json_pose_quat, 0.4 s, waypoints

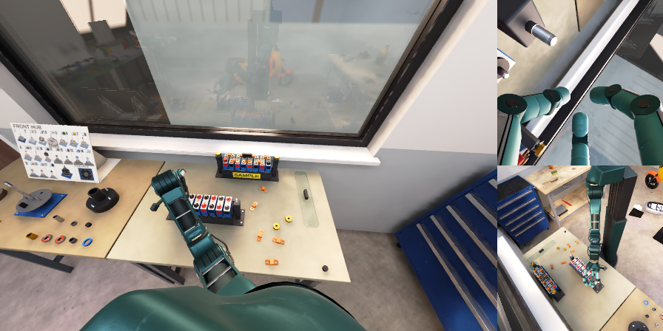R 288 561 1037, 43 80 -42, 24 34 91, 26, tips 0 -21 152, 18 11 152, -18 11 152. Base. Head 34 46. Camera 97 46 1571, 57 39 -72, 56 -83 0
{"arm": {"position": [0.288, 0.561, 1.037], "rotation": [0.118, 0.225, 0.811, 0.527], "gripper": 0.026, "thumb": [0.000, -0.021, 0.152], "index": [0.018, 0.011, 0.152], "middle": [-0.018, 0.011, 0.152]}, "base": [0.000, 0.000, 0.000], "head": [0.599, 0.801]}

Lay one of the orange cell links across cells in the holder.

{"arm": {"position": [0.285, 0.542, 1.034], "rotation": [0.069, 0.579, 0.660, 0.474], "index": [0.019, 0.010, 0.152], "middle": [-0.019, 0.011, 0.152]}}
